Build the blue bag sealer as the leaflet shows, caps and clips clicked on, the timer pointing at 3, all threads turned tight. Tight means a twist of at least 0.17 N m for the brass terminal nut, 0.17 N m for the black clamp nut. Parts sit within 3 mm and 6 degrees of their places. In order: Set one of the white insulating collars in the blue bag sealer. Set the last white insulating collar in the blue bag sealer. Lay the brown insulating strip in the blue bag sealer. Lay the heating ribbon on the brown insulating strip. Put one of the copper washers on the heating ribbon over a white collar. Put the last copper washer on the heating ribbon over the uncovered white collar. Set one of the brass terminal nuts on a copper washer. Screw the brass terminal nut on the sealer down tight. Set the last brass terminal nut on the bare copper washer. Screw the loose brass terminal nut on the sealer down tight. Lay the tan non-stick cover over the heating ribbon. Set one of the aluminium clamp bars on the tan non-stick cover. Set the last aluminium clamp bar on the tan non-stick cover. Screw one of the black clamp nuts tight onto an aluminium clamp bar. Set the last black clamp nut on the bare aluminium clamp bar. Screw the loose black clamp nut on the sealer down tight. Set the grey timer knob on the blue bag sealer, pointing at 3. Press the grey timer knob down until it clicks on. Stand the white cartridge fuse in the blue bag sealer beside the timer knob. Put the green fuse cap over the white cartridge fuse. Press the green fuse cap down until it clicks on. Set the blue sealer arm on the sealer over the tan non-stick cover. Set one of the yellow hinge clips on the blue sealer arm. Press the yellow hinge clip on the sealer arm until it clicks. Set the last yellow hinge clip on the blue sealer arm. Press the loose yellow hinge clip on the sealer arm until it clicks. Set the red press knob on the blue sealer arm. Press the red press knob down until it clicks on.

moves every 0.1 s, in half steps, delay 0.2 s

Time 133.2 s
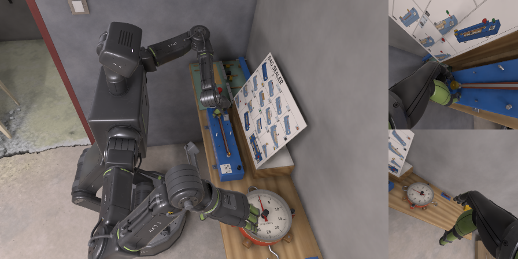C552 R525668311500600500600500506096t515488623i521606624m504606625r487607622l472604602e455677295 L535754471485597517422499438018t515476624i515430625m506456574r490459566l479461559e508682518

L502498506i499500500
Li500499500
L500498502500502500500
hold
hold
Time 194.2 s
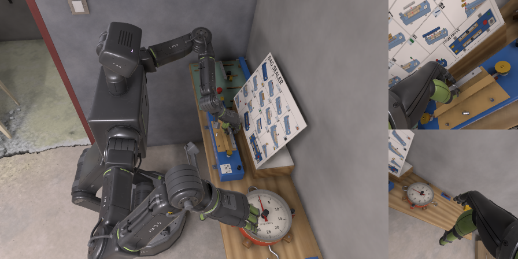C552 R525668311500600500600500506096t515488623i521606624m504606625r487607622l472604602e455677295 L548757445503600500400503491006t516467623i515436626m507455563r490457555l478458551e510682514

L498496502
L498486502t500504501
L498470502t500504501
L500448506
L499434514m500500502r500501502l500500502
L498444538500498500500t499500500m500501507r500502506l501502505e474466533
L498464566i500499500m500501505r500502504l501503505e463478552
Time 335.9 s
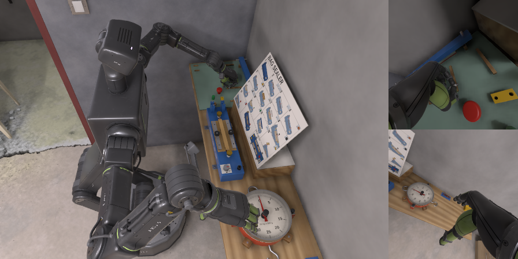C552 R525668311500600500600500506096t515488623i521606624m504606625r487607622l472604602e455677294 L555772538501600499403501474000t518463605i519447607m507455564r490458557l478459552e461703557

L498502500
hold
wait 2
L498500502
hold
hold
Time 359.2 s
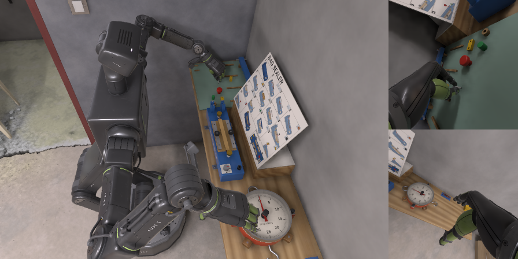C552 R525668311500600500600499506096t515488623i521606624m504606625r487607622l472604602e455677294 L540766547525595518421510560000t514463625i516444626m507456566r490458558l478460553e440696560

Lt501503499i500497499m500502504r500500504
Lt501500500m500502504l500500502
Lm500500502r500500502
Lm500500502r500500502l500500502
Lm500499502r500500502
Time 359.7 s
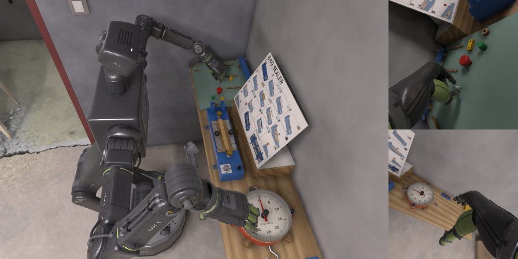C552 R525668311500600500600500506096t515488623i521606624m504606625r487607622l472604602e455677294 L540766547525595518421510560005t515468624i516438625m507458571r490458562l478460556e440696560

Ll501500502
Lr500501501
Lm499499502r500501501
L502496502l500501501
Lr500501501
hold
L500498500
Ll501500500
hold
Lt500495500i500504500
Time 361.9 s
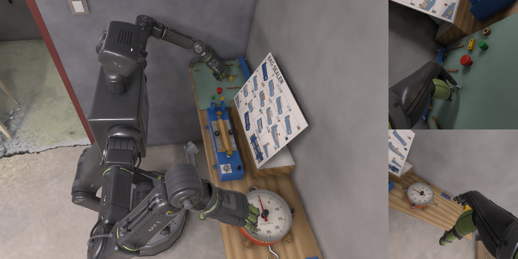C552 R525668311500600500600500506096t515488623i521606624m504606625r487607622l472604602e455677294 L541766547525595518421510560000t515461625i516444625m506456571r490460563l479461557e441696560

L498492500m500500497r500499498l500499498
L498482500
L500472494
L501462482500502500500
L502460458500504500500
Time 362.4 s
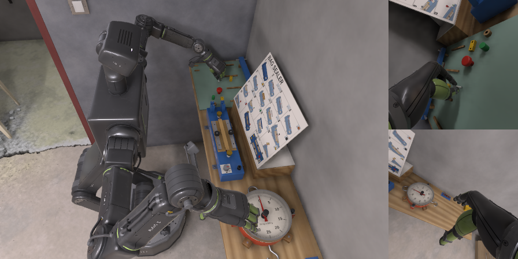C552 R525668311500600500600500506096t515488623i521606624m504606625r487607622l472604602e455677294 L540764547525595518421510560000t515461625i516444625m506456567r490459560l479459554e440695560

L506464428500506500500
L509468408500508500500
L509466400500508500500
L512466396498508500500
L510466396498508500500
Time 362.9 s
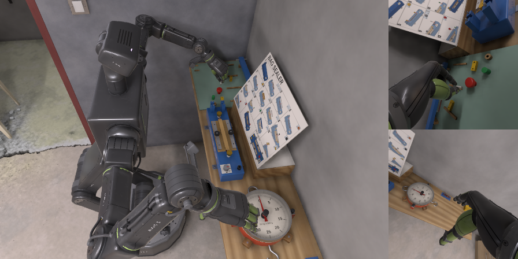C552 R525668311500600500600500506096t515488623i521606624m504606625r487607622l472604602e455677294 L542754530526595516424510564000t515461625i516444625m506456567r490459560l479459554e441695560

L510466396500508500500e552508495
L510466396500508500500e561502491
L510470396500508500500e565508488
L508474396498508500500e571516480
L510478394498508500500e580512474
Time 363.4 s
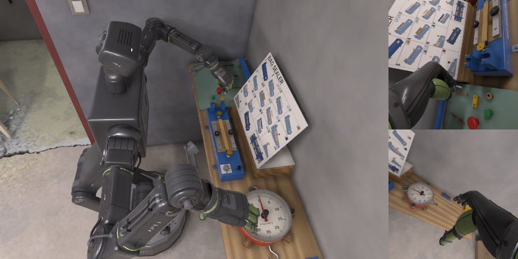C552 R525668311500600500600500506096t515488623i521606624m504606625r487607622l472604602e455677294 L545745501527595514429510570000t515461625i516444625m506456567r490459560l479459554e454698559

L510484394500508500500
L508488392500508498500
L508492392500508498500
L508498394500508500500
L510500394498508500500
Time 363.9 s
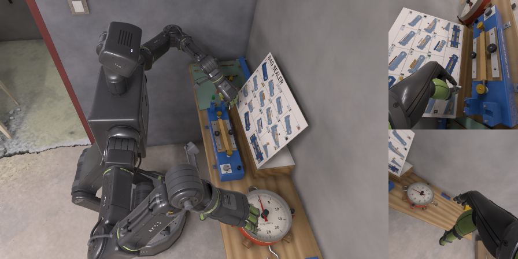C552 R525668311500600500600500506096t515488623i521606624m504606625r487607622l472604602e455677294 L547741472529595512435510575000t515461625i516444625m506456567r490459560l479459554e476701551

L508502394498510500500
L508502394500510498500e572508424
L508502394500508498500e569504416
L508502394500508500500e561506415
L508502394500508500500e555506409
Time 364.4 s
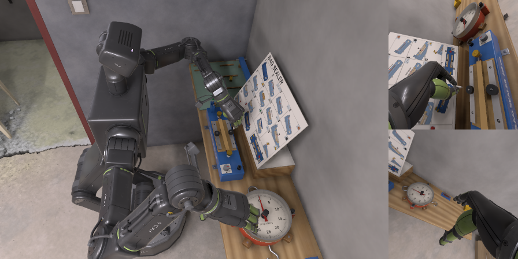C552 R525668311500600500600500506096t515488623i521606624m504606625r487607622l472604602e455677294 L550742442529595510441510580000t515461625i516444625m506456567r490459560l479459554e499705532

L508502396500508498500e547502408
L508502396498508498500
L508500398498508500500
L505504412500508500500
L502506434500506498500
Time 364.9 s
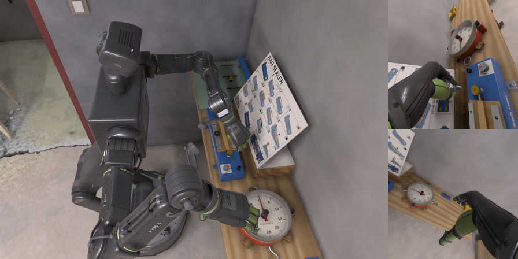C552 R525668311500600500600500506096t515488623i521606624m504606625r487607622l472604602e455677294 L553743412530595507447510584000t515461625i516444625m506456567r490459560l479459554e513706507

L500512462
L499522488
L498520502
L498508504498500500500
L498500502
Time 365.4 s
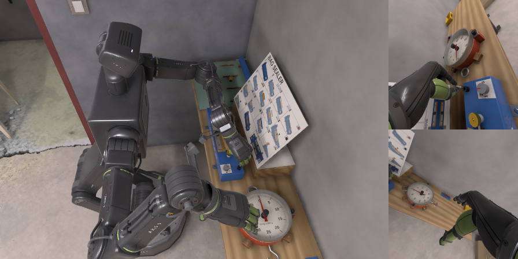C552 R525668311500600500600500506096t515488623i521606624m504606625r487607622l472604602e455677294 L554747399530595507450509586000t515461625i516444625m506456567r490459560l479459554e516708493

hold
hold
hold
hold
L496496504
hold
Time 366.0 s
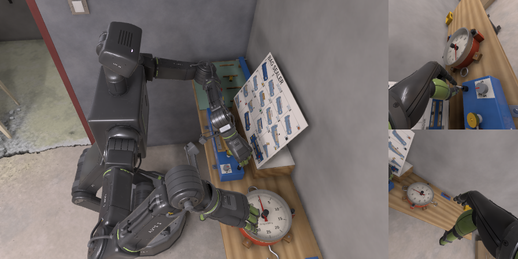C552 R525668311500600500600500506096t515488623i521606624m504606625r487607622l472604602e455677294 L554748399530595506450510586000t515461625i516444625m506456567r490459560l479459554e516709493

hold
hold
L498500504
L498504504
hold
hold
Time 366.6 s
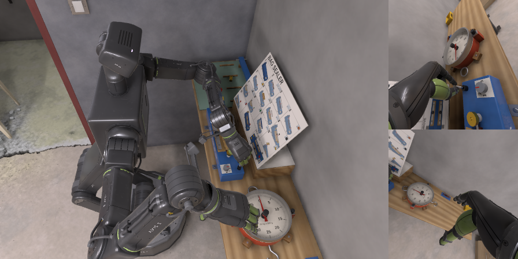C552 R525668311500600500600500506096t515488623i521606624m504606625r487607622l472604602e455677294 L554748400530595506450510586000t515461625i516444625m506456567r490459560l479459554e516710494

hold
L498500502
hold
L498502502
L498502502
L498502502
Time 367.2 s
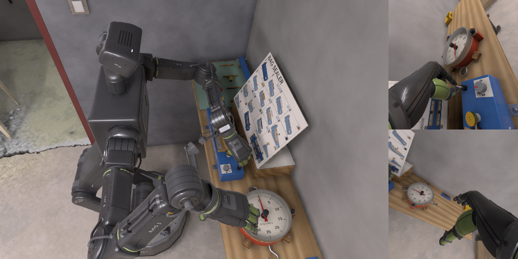C552 R525668311500600500600500506096t515488623i521606624m504606625r487607622l472604602e455677294 L554749400530595506450510586000t515461625i516444625m506456567r490459560l479459554e515710493

L498502502
hold
hold
hold
L498502502
L498508502
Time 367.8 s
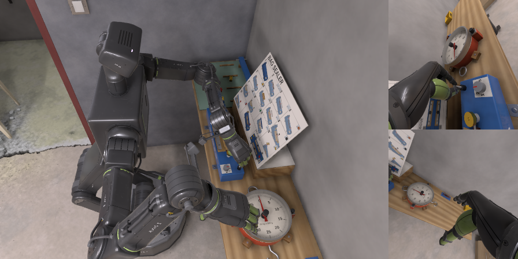C552 R525668311500600500600500506096t515488623i521606624m504606625r487607622l472604602e455677294 L554750400530595506450510586000t515461625i516444625m506456567r490459560l479459554e515711493

L498510502
L498508502
hold
hold
hold
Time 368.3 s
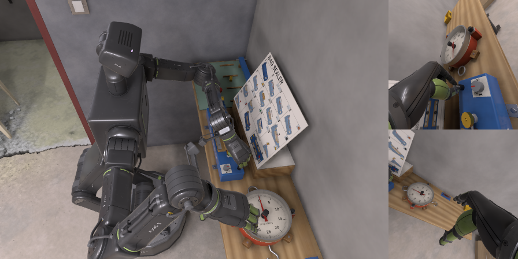C552 R525668311500600500600500506096t515488623i521606624m504606625r487607622l472604602e455677294 L554752400530595506450510586000t515461625i516444625m506456567r490459560l479459554e515712493

Lt501497499i500503499
Lt501500500i500501500
Lt500502500i500498500
Lt500504500i500496500
Lt500504500i500495500
Lt500505500i499496500
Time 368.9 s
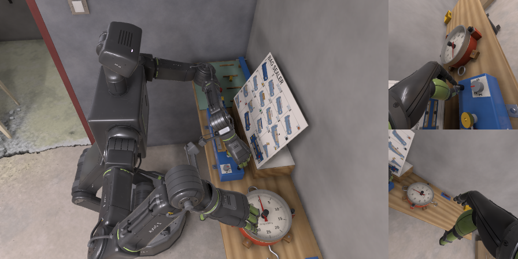C552 R525668311500600500600500506096t515488623i521606624m504606625r487607622l472604602e455677294 L554752400530595506450510586000t515463625i516443626m506456567r490459560l479459554e515712493

Lt500503500i499498500m500501503r500500502l500501502
Lm500500505l500502503
Lm500500505
Lm500500504r500500502l501501503
Lm500500502r500500502
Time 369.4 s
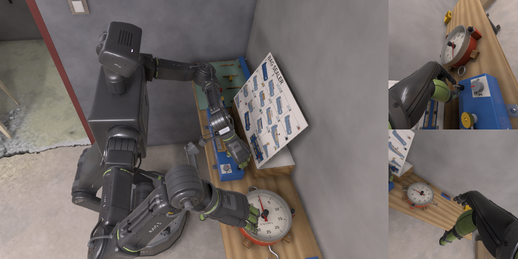C552 R525668311500600500600500506096t515488623i521606624m504606625r487607622l472604602e455677294 L554752400530595506450510586005t515468625i515439626m506457570r490460561l478461556e515712493

Lm500500502r500500502
Lr500500502l500500501
L498492502t500506500i500494500r500500502
L498480502r500500502l500499501
L498464508
L497454516500496500500e506468506
L494458538500490502500
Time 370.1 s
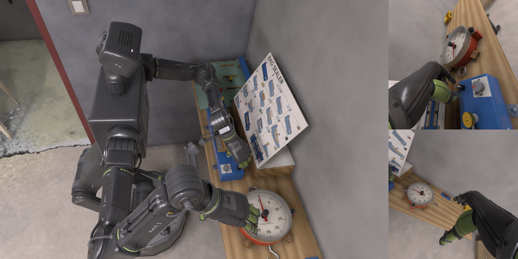C552 R525668311500600500600500506096t515488623i521606624m504606625r487607622l472604602e455677294 L554750400530595506450510586012t515473625i516434625m506456574r490460566l479461559e515710494

L488476567498482506500
L485490591496474508500
L484494603498472508500
L484492605498472506500
L484494605498470508500e468494572
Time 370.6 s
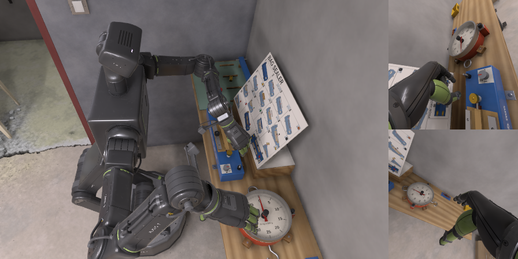C552 R525668311500600500600500506096t515488623i521606624m504606625r487607622l472604602e455677294 L552743413526596508439509579013t515473625i516433626m506456574r490460566l479461559e513707504

L484494605496470508500e462490572
L484492605496470508500
L484494607496470508500
L484494607496470506500
L484494607496470506500
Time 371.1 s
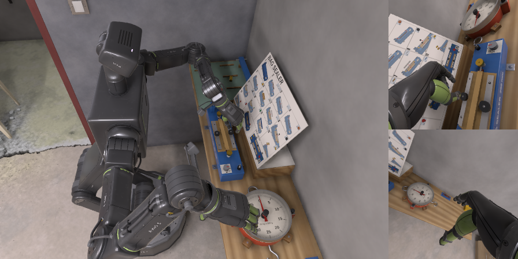C552 R525668311500600500600500506096t515488623i521606624m504606625r487607622l472604602e455677294 L548741442516598511419507558013t515473625i516433626m506456574r490460566l479461559e503706526

L484494607496470506500
L482498607496470506500
L480502607494470506500e421484560
L478510605494470506500e419484552
L476520603494470506500e417488544
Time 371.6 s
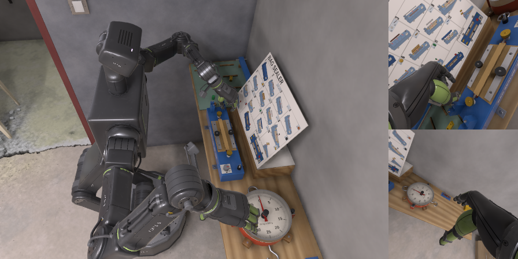C552 R525668311500600500600500506096t515488623i521606624m504606625r487607622l472604602e455677294 L543741474507599509405505530013t515473625i516433626m506456574r490460566l479461559e480704548

L474528601494470504500
L471536599494470504500
L469540594492470502500
L469544590492472502500
L474546577494476502500
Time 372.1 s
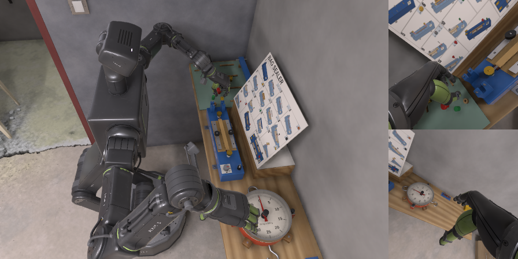C552 R525668311500600500600500506096t515488623i521606624m504606625r487607622l472604602e455677294 L537747499502600504400502505013t515473625i516433626m506456574r490460566l479461559e461702557

L483548553498484502500
L490546528498492500500
L497540510500496500500
L500524502
L500508498500500500500
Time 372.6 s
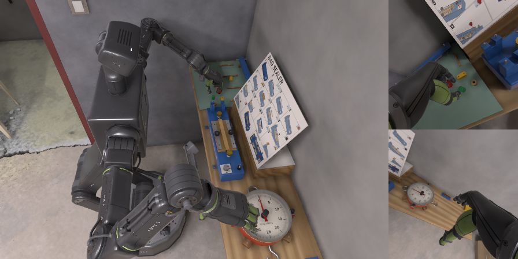C552 R525668311501600500600499506096t515488623i521606624m504606625r487607622l472604602e455677294 L532760516501600499401500486013t515473625i516433626m506456574r490460566l479461559e447699560

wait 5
L500500500
hold
L500500500
hold
hold
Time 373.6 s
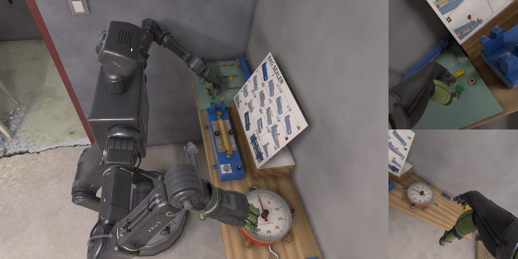C552 R525668311500600500600500506096t515488623i521606624m504606625r487607622l472604602e455677294 L532764516500600499401500485013t515473625i516433626m506456574r490460566l479461559e448700560

L498506502
L498512502
L498516500
L500518500
L500516500
L498510500
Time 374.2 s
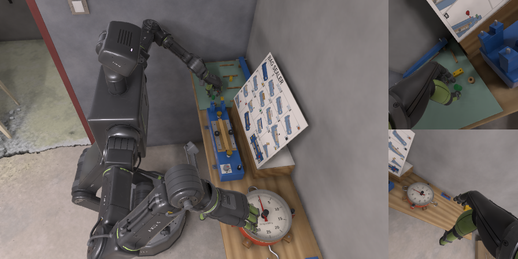C552 R525668311500600500600500506096t515488623i521606624m504606625r487607622l472604602e455677294 L532767516500600499401500485013t515473625i516433626m506456574r490460566l479461559e448701559

hold
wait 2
Lt500493500i500505500
hold
Lt500493500i500505500
Lt500494500i500506500
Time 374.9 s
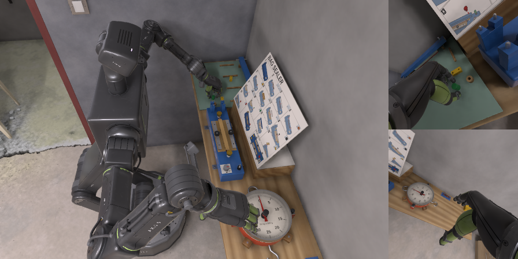C552 R525668311500600500600500506096t515488623i521606624m504606625r487607622l472604602e455677294 L532769516500600499401500485012t515472625i516434626m506456574r490460566l479461559e449701559

Lt500498499i500502499
Lt501494498i501506498m500500499r500500499
Lt501490496i502510496m500500497r500500497l500500497
Lt501487496i502512496
Lt501488496m500500497r500500497l501500497
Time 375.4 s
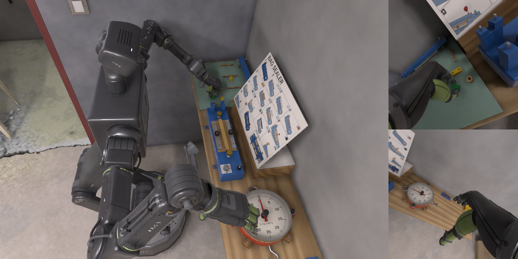C552 R525668311500600500600500506096t515488623i521606624m504606625r487607622l472604602e455677294 L532769516500600499401500485004t515467625i516438625m506456574r490460566l479461559e449701559

Lm500500497r500500497l501499498
Lm500500497l501499498
Lm500500497r500500497l500500498
Lm500500497r500500497l500500498
L500494500
L500484500m500500497r500499497l500499498
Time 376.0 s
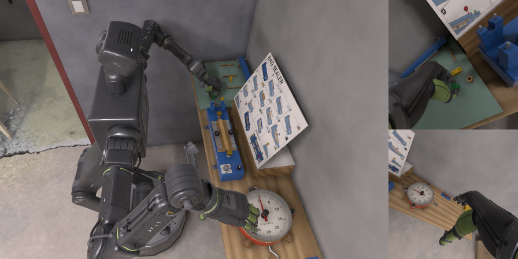C552 R525668311500600500600500506096t515488623i521606624m504606625r487607622l472604602e455677294 L532769516500600499401500485003t515465624i516439625m506456568r490460560l479460554e449701559

L498462500
L498438500m500500497l500499498
L499424488
L502422464m500499498r499499499l500499499
L504432436502500498500
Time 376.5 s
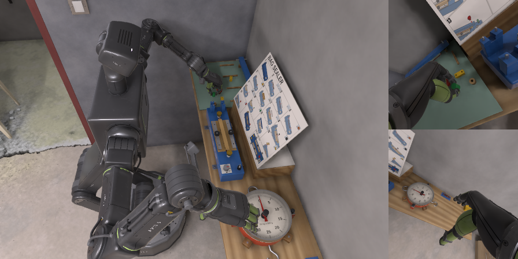C552 R525668311500600500600500506096t515488623i521606624m504606625r487607622l472604602e455677294 L532759515501600499401500485003t515465624i516439625m506456564r490459557l478459552e447699560

L507450412e577516484
L508460398e600516473
L508462394
L506466394500500500500
L508470394
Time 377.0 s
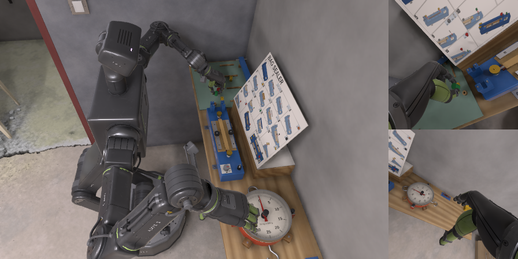C552 R525668311500600500600499506096t515488623i521606624m504606625r487607622l472604602e455677294 L533745497502600500401502485003t515465624i516439625m506455563r490458556l478458551e463701556

L512474394500500498500
L516480393
L518486393e598500401
L520494393502500498500e585484405
L524498395e573474402
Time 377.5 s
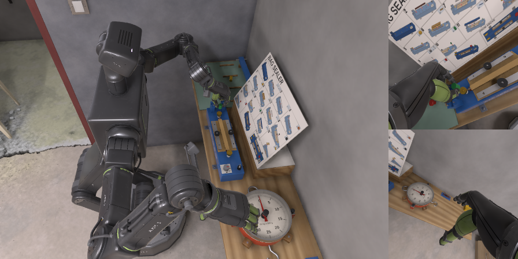C552 R525668311500600500600500506096t515488623i521606624m504606625r487607622l472604602e455677294 L536737467502600500401502485003t515465624i516439625m506455563r490458556l478458551e493706537

L526504395e561468403
L526508397e550472401
L528506397500500498500e542482396
L530508397e532496396
L528510397500500498500e524502395
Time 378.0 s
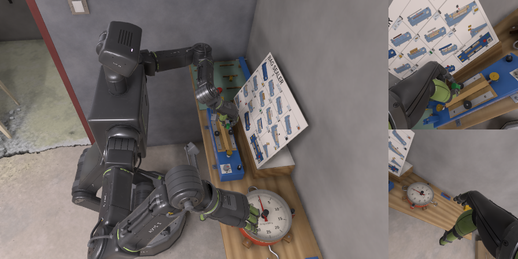C552 R525668311500600500600500506096t515488623i521606624m504606625r487607622l472604602e455677294 L544738435502600502401503485003t515465624i516439625m506455563r490458556l478458551e515698504

L528504397e516498395
L526508399e508496396
L523506411498500496500e501482410
L518510435e498480432
L510514462
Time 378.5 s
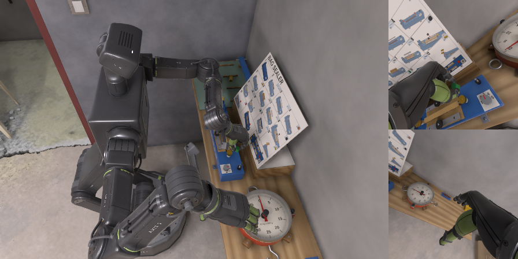C552 R525668311500600500600500506096t515488623i521606624m504606625r487607622l472604602e455677295 L552741406503600502401503484003t515465624i516439625m506455563r490458556l478458551e518697477

L503522486
L500518500
L498510504
hold
hold
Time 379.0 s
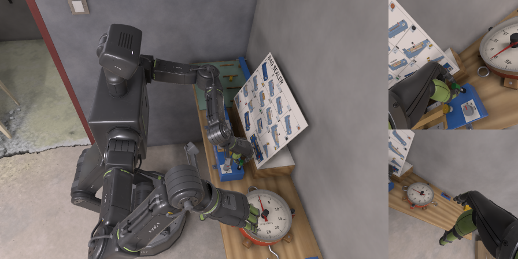C552 R525668311500600500600500506096t515488623i521606624m504606625r487607622l472604602e455677295 L554746399504600502401505484003t515465624i516439625m506455563r490458556l478458551e518697471

hold
hold
hold
L496496504
hold
hold
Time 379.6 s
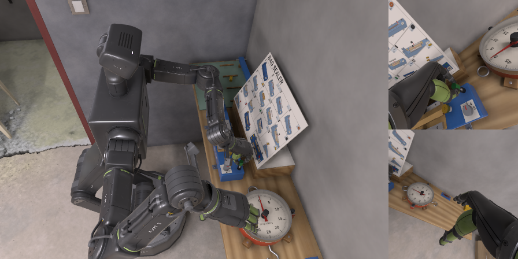C552 R525668311500600500600500506096t515488623i521606624m504606625r487607622l472604602e455677295 L554746399504600502401505484003t515465624i516439625m506455563r490458556l478458551e518697471

hold
L498502502
L498506502
L496508502
L496508502
L498512502
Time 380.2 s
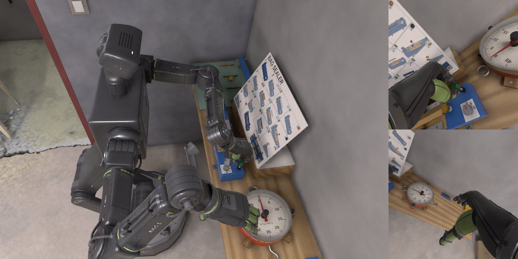C552 R525668311500600500600500506096t515488623i521606624m504606625r487607622l472604602e455677295 L554747399504600502401505484003t515465624i516439625m506455563r490458556l478458551e518698471

L498516502
L498516502
L498514502
hold
hold
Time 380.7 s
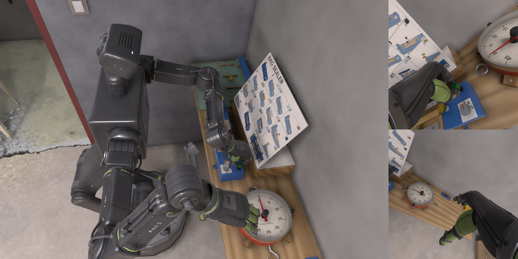C552 R525668311500600500600500506096t515488623i521606624m504606625r487607622l472604602e455677295 L554751399504600502401505484003t515465624i516439625m506455563r490458556l478458551e518700471

Lt501493498i501508498r500499500
Lt500496499i500505499m500500501r500499501l500501501
Lm500501502r500500502l501501502
Lm500501503
Lt500496499r500501502
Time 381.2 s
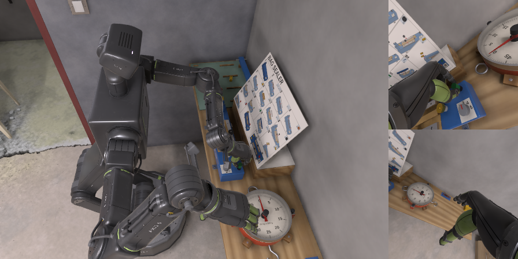C552 R525668311500600500600500506096t515488623i521606624m504606625r487607622l472604602e455677295 L554752399504600502401505484004t515466624i515438626m506455563r490457557l478459551e517701471

hold
Lt500497499i501505498m500500501l500500501
Lt500499500i500502500m500499500l500501500
Lt500501500i500499500m500500499r500500499l500500499
Lt500503500i499496500l500500499
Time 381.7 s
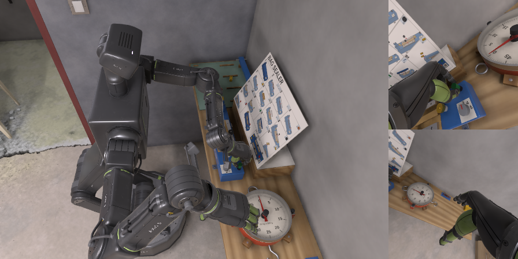C552 R525668311500600500600500506096t515488623i521606624m504606625r487607622l472604602e455677295 L554752399504600502401505484004t515466624i515438625m507456566r490458559l478459553e517701471

Lt500504500i500496500
hold
Lt500503500i500499500m500499503r500500502l500500502
Li500501500m500500504r500502503
Lr500501506l501501505
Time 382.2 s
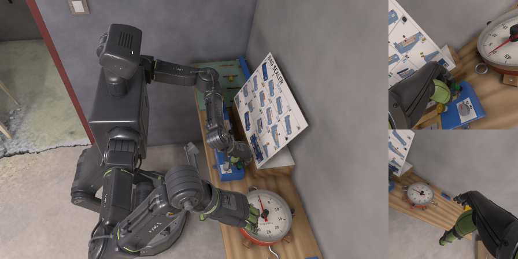C552 R525668311500600500600500506096t515488623i521606624m504606625r487607622l472604602e455677295 L554752399504600502401505484010t515470624i515433626m507456565r490459558l478459552e517701471

Lm500502505
Ll501501504
Lm500501504r500500502
Lr500500502
L498496504l500500501
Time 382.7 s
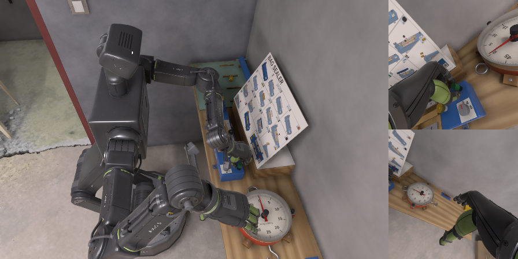C552 R525668311500600500600500506096t515488623i521606624m504606625r487607622l472604602e455677295 L554752399504600502401505484010t515471624i515434626m507458572r490460565l479461559e517701471

L498486502m500499501
L496476502
L490472501500502502500m499499501
L484476503498502504500e500484502
L482490503496500504500m500499501
L482504503496500504500
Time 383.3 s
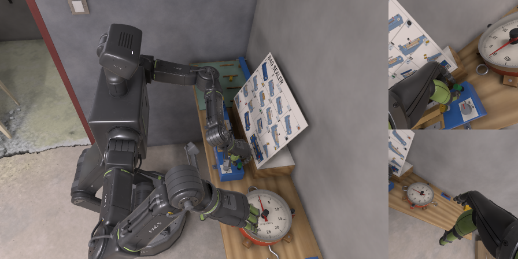C552 R525668311500600500600500506096t515488623i521606624m504606625r487607622l472604602e455677295 L553748399504600502401504485010t515471624i515434626m507457573r490460566l479461559e518699472

L486518503
L492516504
L494522506500500502500
L492530508
L492536508
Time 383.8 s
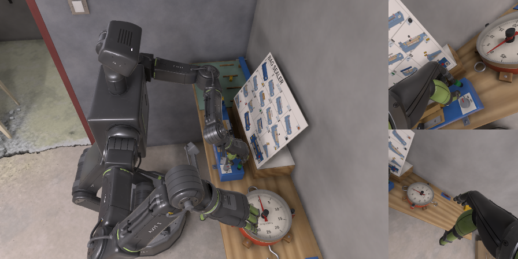C552 R525668311500600500600500506096t515488623i521606624m504606625r487607622l472604602e455676294 L550748399502600499401502485011t515471624i515434626m507456574r490460566l479461559e518700474

L492540508
L492542508i499500500
hold
hold
Li499500501
